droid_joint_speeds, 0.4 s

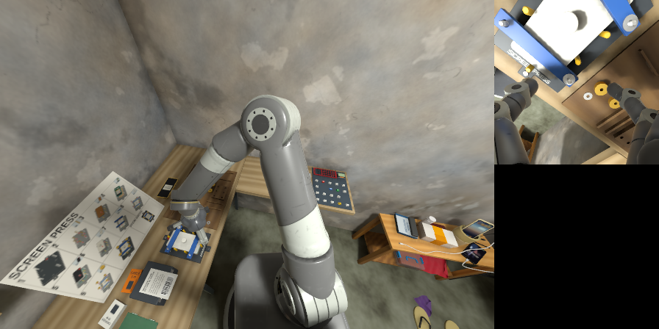R joints -14 38 46 125 -63 41 61, 327 359 61, 5 4 -100, 89 45 6, 100, tips 0 -68 176, 30 125 157, 0 55 178, -30 125 157. Torso joints 763. Base. Camera 19 153 831, 67 -3 -74, -5 -100 0

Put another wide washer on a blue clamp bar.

[0.05, -0.07, -0.01, -0.05, 0.16, 0.08, 0.18, 0.55, 0.000, 0.027, 0.001, 0.000, 0.000, 0.000, 0.000, -0.036, 0.000, 0.000, 0.000, 0.000, 0.000, 0.000, 0.000, 0.000]
